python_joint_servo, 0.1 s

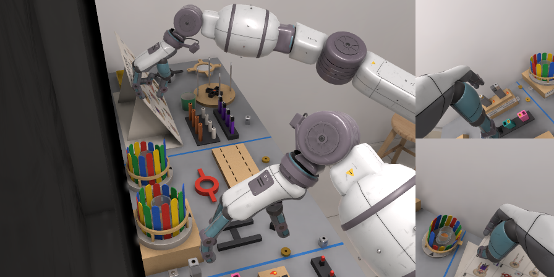R joints -24 130 54 32 124 -60 -22, 915 -747 239, 6 -2 -100, 100 -6 6, 18, tips 21 31 153, 23 85 155, 9 54 92. L joints 138 16 -67 78 63 -99 55, 857 -53 332, 0 0 -100, -100 0 0, 119, tips 22 14 152, 30 -130 154, 6 -130 154. Torso joints 274. Base. Camera 1068 451 975, -21 -77 -61, -96 27 -1
right.servo_j([-0.424, 2.267, 0.936, 0.560, 2.161, -1.052, -0.376])
right.gripper.move(0.018)
right.move_thumb(0.021, 0.031, 0.153)
right.move_index(0.023, 0.085, 0.155)
right.move_middle(0.009, 0.054, 0.092)
left.servo_j([2.416, 0.276, -1.166, 1.368, 1.099, -1.736, 0.968])
left.gripper.move(0.119)
left.move_thumb(0.022, 0.014, 0.152)
left.move_index(0.030, -0.130, 0.154)
left.move_middle(0.006, -0.130, 0.154)
torso.move(0.274)
base.move(0.000, 0.000, 0.000)

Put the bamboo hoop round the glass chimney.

right.servo_j([-0.423, 2.229, 0.925, 0.629, 2.146, -1.013, -0.354])
right.move_index(0.022, 0.086, 0.155)
right.move_middle(0.009, 0.054, 0.093)
left.servo_j([2.416, 0.277, -1.166, 1.368, 1.099, -1.736, 0.967])
